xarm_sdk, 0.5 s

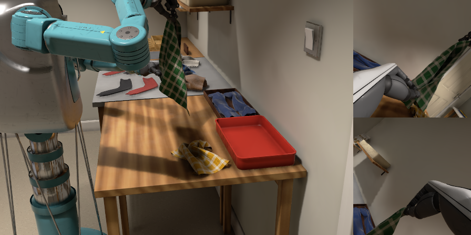R 497 -37 432, 54 29 -79, 70 37 62, 0, tips 16 39 125, 17 52 126, 6 45 63. L 454 28 216, -1 -100 -8, -100 1 0, 0, tips 16 -39 126, 16 -52 126, 6 -44 66. Base. Camera 228 -1392 603, 18 91 -37, 98 -20 -3
right.set_servo_cartesian([496.8, -36.6, 432.0, 142.0, -0.2, 118.0])
right.set_gripper_position(0)
right.move_thumb(15.7, 39.3, 125.4)
right.move_index(16.5, 51.7, 125.7)
right.move_middle(6.1, 44.8, 62.7)
left.set_servo_cartesian([453.6, 28.1, 216.2, -179.0, -85.3, -91.4])
left.set_gripper_position(0)
left.move_thumb(15.7, -39.0, 125.5)
left.move_index(16.5, -51.7, 125.7)
left.move_middle(6.1, -44.0, 65.6)
base.move(0.0, 0.0, 0.0)

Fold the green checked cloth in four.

right.set_servo_cartesian([496.8, -40.9, 428.4, 142.7, -0.4, 116.5])
right.set_gripper_position(4)
right.move_thumb(16.2, 54.1, 120.3)
right.move_index(18.5, 38.8, 121.2)
right.move_middle(6.1, 44.8, 63.0)
left.set_servo_cartesian([454.4, 34.2, 217.8, -174.0, -82.0, -95.6])
left.move_thumb(15.7, -54.3, 120.5)
left.move_index(18.7, -37.9, 120.4)
left.move_middle(6.1, -45.0, 63.1)
base.move(0.1, 0.3, 0.0)
